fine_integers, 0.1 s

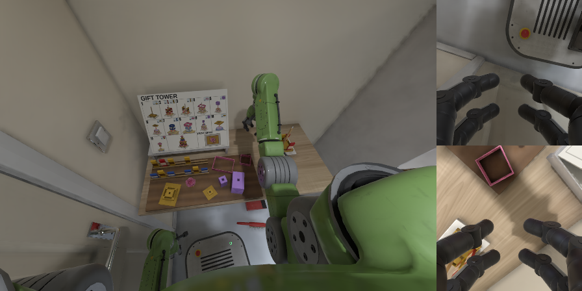R 553 -314 1058, 7 -6 -100, 78 63 1, 30, tips 18 -23 147, 18 23 147, -18 18 147, -18 -18 146. L 196 191 678, 0 0 -100, -98 -20 0, 21, tips 18 18 146, 18 -18 147, -18 -18 147, -18 18 147. Base. Head -14 53. Camera 104 -18 1599, 58 -14 -80, -24 -97 0
55257,-31414,105777,13177,27495,-425,2988,1842,-2323,14671,1842,2265,14674,-1842,1760,14678,-1842,-1831,14635,19596,19051,67794,-24280,19881,27,2051,1842,1841,14641,1842,-1810,14682,-1842,-1811,14682,-1842,1804,14658,0,0,0,-2425,9296

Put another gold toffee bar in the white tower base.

54960,-25406,104507,8355,28929,-211,3045,1842,-2351,14686,1842,2319,14698,-1842,1838,14599,-1842,-1839,14631,19599,19063,67792,-24286,19884,14,2075,1842,1831,14639,1842,-1774,14685,-1842,-1774,14685,-1842,1767,14685,1,7,1,-2420,9296
